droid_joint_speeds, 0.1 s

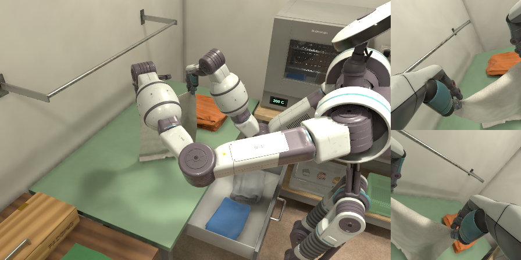R joints 51 -15 -15 109 -47 -115 28, 700 -86 1202, 14 -11 -98, 73 -66 18, 0, tips 22 47 154, 30 66 156, 6 63 154. L joints 83 34 -56 81 73 -63 -3, 861 90 1197, 13 -12 -99, -73 67 -17, 0, tips 23 -45 153, 35 -63 155, 7 -60 153. Torso joints 550. Base. Camera 107 1175 1938, 34 -75 -57, -91 -42 1

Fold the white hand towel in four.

[-0.22, -0.05, -0.15, 0.10, -0.09, 0.02, 0.11, 1.00, 0.000, 0.000, 0.000, 0.000, 0.000, 0.000, 0.000, 0.000, 0.000, -0.17, 0.18, 0.02, 0.24, -0.02, 0.07, 0.04, 1.00, 0.000, 0.000, 0.000, 0.000, 0.000, 0.000, 0.000, 0.000, 0.000, 0.000, 0.000, 0.000, 0.00]
